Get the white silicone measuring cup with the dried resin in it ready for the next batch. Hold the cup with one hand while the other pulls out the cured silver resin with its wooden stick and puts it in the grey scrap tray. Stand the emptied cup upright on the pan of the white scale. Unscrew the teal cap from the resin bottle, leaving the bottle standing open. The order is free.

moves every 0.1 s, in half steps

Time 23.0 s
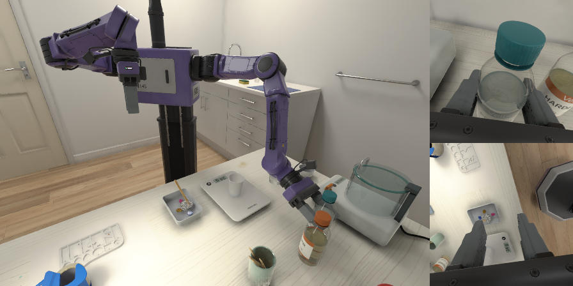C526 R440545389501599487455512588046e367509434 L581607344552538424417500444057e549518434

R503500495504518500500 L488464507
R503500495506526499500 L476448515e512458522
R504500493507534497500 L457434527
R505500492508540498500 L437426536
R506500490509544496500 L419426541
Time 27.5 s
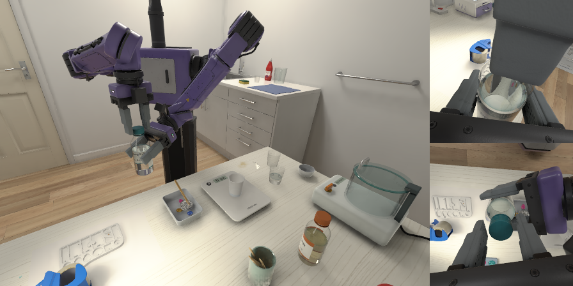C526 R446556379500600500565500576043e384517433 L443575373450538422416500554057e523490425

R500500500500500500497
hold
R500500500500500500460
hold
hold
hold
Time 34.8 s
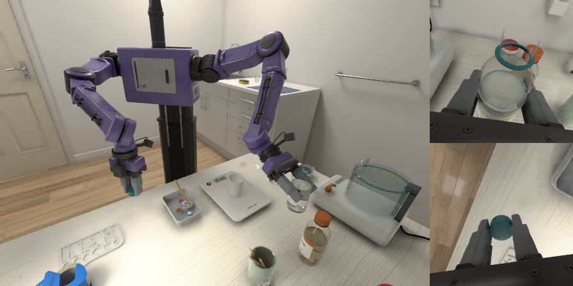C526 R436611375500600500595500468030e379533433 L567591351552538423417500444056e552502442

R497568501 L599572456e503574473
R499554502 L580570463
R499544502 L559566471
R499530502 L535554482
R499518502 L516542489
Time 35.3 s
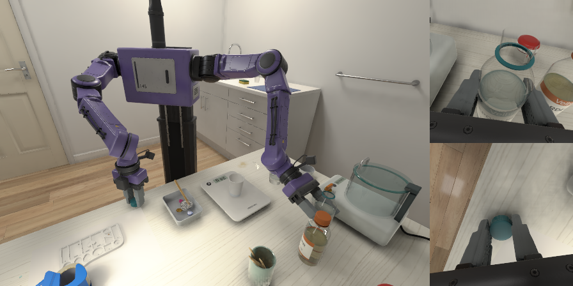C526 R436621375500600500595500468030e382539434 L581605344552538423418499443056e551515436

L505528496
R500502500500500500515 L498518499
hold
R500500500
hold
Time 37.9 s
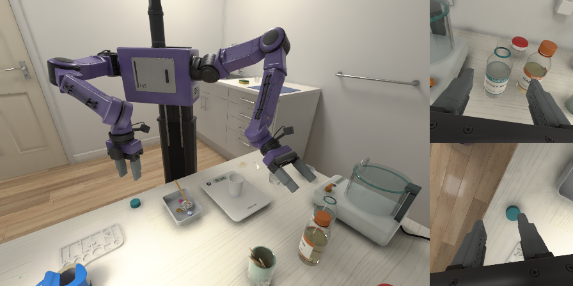C526 R432599382500600500595500468045e368525432 L567589363552538423417499444076e554498448

L497488508
hold
hold
hold
hold
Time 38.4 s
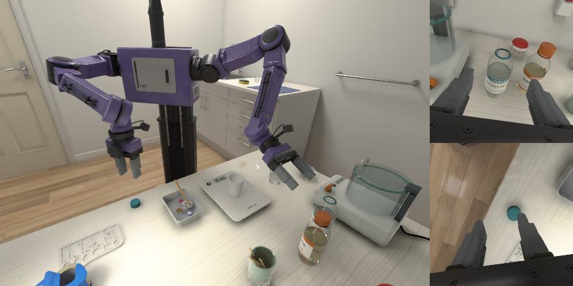C526 R432598383500600500595500468045e367524432 L567588364552538424418499443076e554497449

hold
hold
L500500500
hold
hold
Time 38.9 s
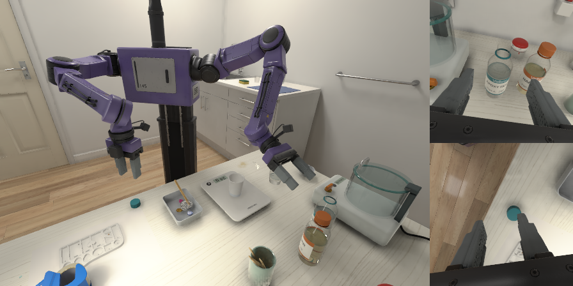C526 R432598383500600500595500468045e367524432 L567588364552538424418499443076e554497449

done
